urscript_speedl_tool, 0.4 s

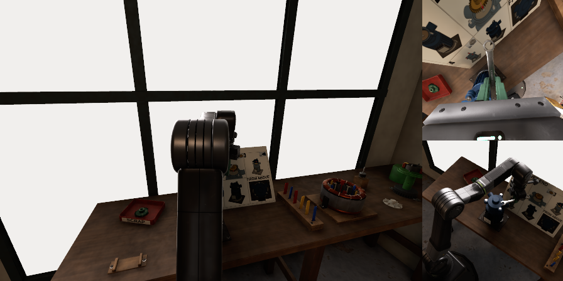R 59 353 664, 0 100 0, 91 0 -41, 12. Base. Camera 1350, 0 30 95, 100 0 0

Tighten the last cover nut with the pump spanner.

speedl(in_tool([-0.002, 0.004, 0.042, 0.00, 0.00, -0.13]), a=5)
rq_move(255)
set_base([0.000, 0.000, 0.000])
